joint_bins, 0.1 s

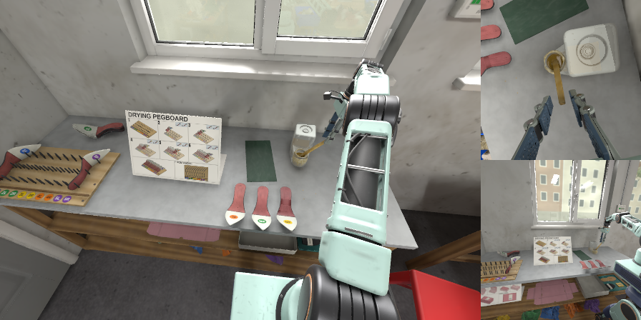R joints 14 68 -12 36 18 83 69, 674 -171 181, -6 15 -99, 100 -2 -6, 36. Torso joints 403. Base. Head 6 49. Camera -2 143 757, 66 7 -75, 10 -99 0

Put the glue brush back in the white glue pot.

128 130 128 130 128 125 128 66 128 128 128 128 128 128
